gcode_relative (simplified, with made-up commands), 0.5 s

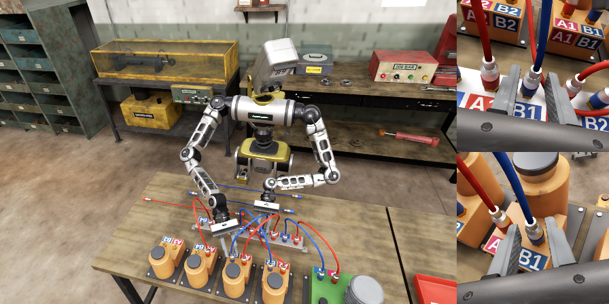R 637 0 911, 70 47 -54, 56 -83 0, 29. L 479 95 878, 89 3 -45, 3 -100 0, 29. Base. Camera 1146 199 1838, -74 -27 -62, -29 95 -6

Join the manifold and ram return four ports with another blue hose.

T1 G91 G1 X-48.3 Y-32.4 Z93.5 A-0.6 B1.0 C1.1 S29.1
T2 G91 G1 X-57.1 Y14.4 Z19.2 A-0.2 B13.5 C-11.4 S29.1
